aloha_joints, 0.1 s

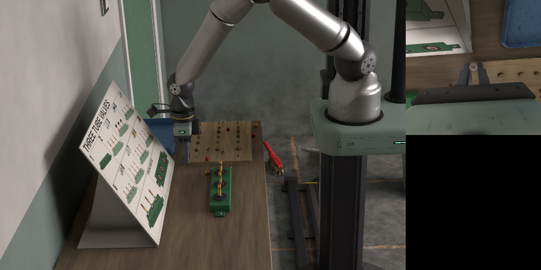R joints 61 43 -27 110 34 34 -21, 105 -480 21, 0 0 -100, -100 -1 0, 18. Torso joints 521. Base. Camera 1824 -294 893, -90 -7 -42, -5 100 -6
[1.063, 0.758, -0.472, 1.928, 0.594, 0.593, -0.371, 0.17, 0.521, 0.000, 0.000, 0.000]

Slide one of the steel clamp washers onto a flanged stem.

[1.011, 0.721, -0.489, 1.958, 0.586, 0.586, -0.335, 0.00, 0.521, 0.000, 0.000, 0.000]
